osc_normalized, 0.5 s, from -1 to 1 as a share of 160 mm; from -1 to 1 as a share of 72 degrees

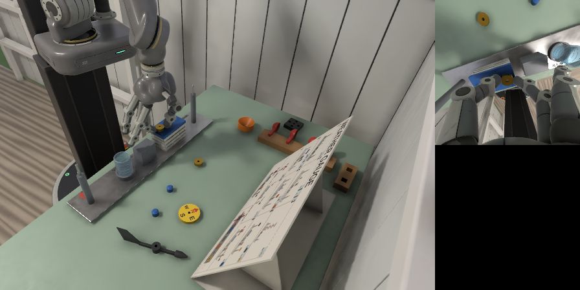R 465 36 100, 0 0 -100, -15 -99 0, 23, tips 0 -25 175, 30 103 174, 0 22 178, -30 94 176. Base. Camera 1083 -320 665, -53 51 -68, 67 74 4

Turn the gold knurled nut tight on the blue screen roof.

[0.006, -0.002, 0.003, 0.005, -0.004, 0.647, 0.59, 0.000, -0.018, 0.001, 0.000, 0.022, -0.021, 0.000, 0.030, 0.003, 0.000, 0.043, -0.018, 0.000, 0.000, 0.000]
